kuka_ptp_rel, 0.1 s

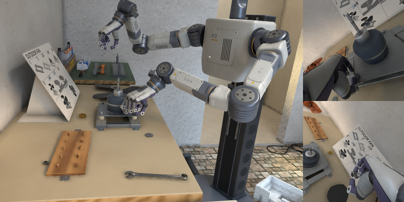R joints 61 57 -32 112 62 -97 34, 545 -314 258, 0 0 -100, 100 5 0, 10, tips 17 29 107, 17 65 108, 6 44 74, -10 40 66, -21 39 60. L joints 55 18 -72 101 18 -80 63, 570 -25 32, 14 -2 -99, -97 20 -14, 8, tips 15 -30 106, 18 -63 108, 6 -44 74, -10 -40 66, -21 -39 59. Torso joints 662. Base. Camera 1068 815 414, -55 -78 -31, -83 56 6

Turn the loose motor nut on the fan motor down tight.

R: PTP_REL {A1 -0.07, A2 0.05, A3 0.02, A4 0.10, A5 0.00, A6 0.04, A7 0.05}
R: GRIP(10.5)
L: PTP_REL {A1 0.44, A2 -0.05, A3 -0.55, A4 0.98, A5 1.46, A6 -1.99, A7 0.33}
L: GRIP(7.0)
